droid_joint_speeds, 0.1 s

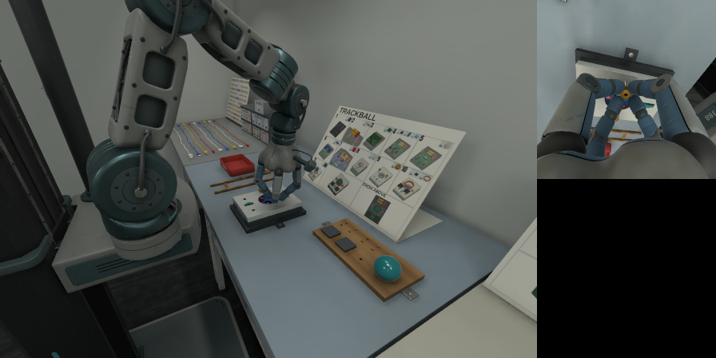R joints 87 -98 16 116 -12 51 -129, 382 -50 885, -8 12 -99, -86 49 13, 15, tips 0 -18 157, 16 0 157, 0 16 157, -18 0 157. Torso joints 550. Base. Camera 122 -572 1224, 37 81 -45, 90 -43 -2

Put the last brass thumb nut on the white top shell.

[-0.01, 0.01, 0.02, -0.01, 0.00, 0.00, 0.00, 1.00, 0.000, 0.000, 0.000, 0.000, 0.000, 0.000, 0.000, 0.000, 0.000, 0.000, 0.000, 0.000, 0.000, 0.000, 0.000, 0.00]
